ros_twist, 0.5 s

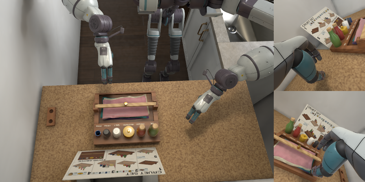R 520 -397 232, 25 2 -97, 97 1 25, 70, tips 21 13 153, 30 103 155, 6 103 154. L 710 40 132, 23 -19 -95, -72 62 -30, 40, tips 21 -28 153, 30 -88 155, 6 -88 154. Base. Camera 1051 -296 1214, -41 4 -91, 2 100 3

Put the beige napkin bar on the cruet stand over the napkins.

finished: true
